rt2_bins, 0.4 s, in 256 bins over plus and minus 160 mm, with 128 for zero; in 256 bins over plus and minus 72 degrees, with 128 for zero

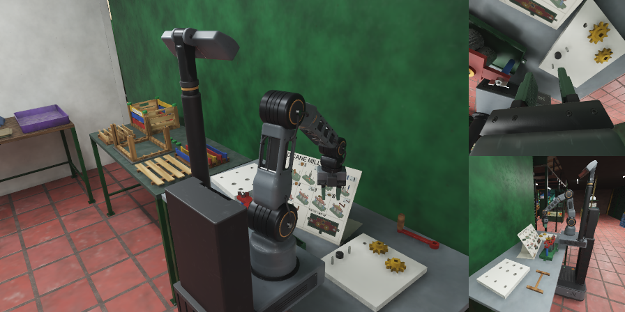R 391 45 243, 0 0 -100, 65 -76 0, 38. Base. Camera -557 -663 918, 55 73 -40, 78 -62 -7

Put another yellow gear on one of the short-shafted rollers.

0 137 116 115 128 128 128 151 128 128 128
